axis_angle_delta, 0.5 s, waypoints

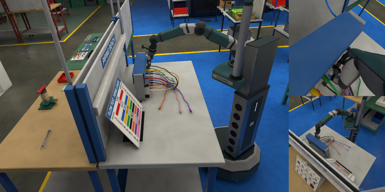R 537 505 168, -39 43 -81, 76 -35 -55, 1, tips 18 36 106, 18 58 108, 7 46 62. Base. Camera -842 1355 964, 72 -41 -55, -54 -84 -9

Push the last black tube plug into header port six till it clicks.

position: 0.3 0.7 0.1; rotation: 0.65 -0.66 0.38 0.4; gripper: 0.0; thumb: 0.3 1.8 -1.1; index: 0.4 -1.8 -1.3; middle: 0.0 -0.1 -0.1
base: 0.0 0.0 0.0
